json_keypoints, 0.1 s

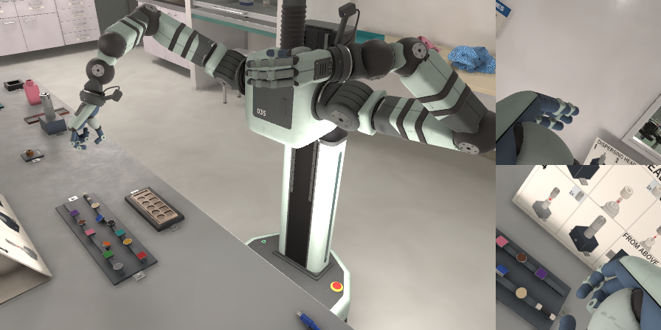R 538 -282 172, -11 17 -98, 98 -17 -14, 12, tips 14 22 91, 14 58 92, 5 37 62, -9 34 56. L 421 214 479, 37 -93 -4, -93 -37 -2, 81, tips 13 10 103, 18 -89 104, 3 -89 105, -11 -90 102. Base. Camera 926 651 670, -63 -58 -52, -68 73 0
{"right": {"points": [550.4, -302.5, 289.1, 521.9, -278.8, 173.8, 553.6, -284.3, 169.4], "thumb": [14.3, 22.1, 90.8], "index": [14.4, 57.8, 91.6], "middle": [5.2, 36.6, 62.4], "ring": [-8.6, 34.1, 55.6]}, "left": {"points": [376.0, 325.3, 483.7, 373.9, 195.3, 478.1, 467.3, 232.6, 479.8], "thumb": [12.6, 10.3, 103.3], "index": [17.7, -89.0, 104.3], "middle": [3.4, -89.5, 105.3], "ring": [-10.6, -90.1, 102.1]}, "base": [0.0, 0.0, 0.000]}

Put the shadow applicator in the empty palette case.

{"right": {"points": [560.5, -301.5, 243.8, 543.2, -289.1, 124.9, 571.6, -293.8, 123.7], "thumb": [13.8, 21.5, 90.3], "index": [14.2, 54.3, 91.6], "middle": [5.4, 36.7, 62.9], "ring": [-8.6, 34.1, 55.7]}, "left": {"points": [375.8, 325.0, 483.8, 373.6, 195.0, 478.2, 467.1, 232.3, 480.1]}}
